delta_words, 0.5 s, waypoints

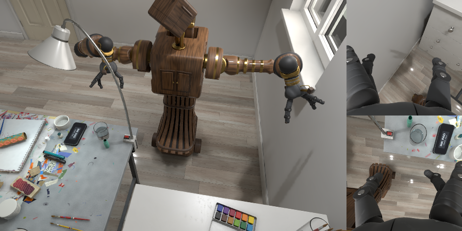R -343 896 987, -2 96 -28, -100 -4 -5, 94, tips 0 -59 145, 23 103 129, 0 53 146, -23 103 129. L 590 801 708, 38 77 -51, -90 17 -41, 126, tips 0 76 145, 23 -103 129, 0 -74 147, -23 -103 129. Camera 1179, 1 76 65, 100 -1 0

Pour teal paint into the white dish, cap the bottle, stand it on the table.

R left 25 down 62 near 93 tipnear 4 ccw 13 close 30t500514500i500499500m500484500r500499500 L right 1 away 1 tipaway 0t500500500i500500499r500500499
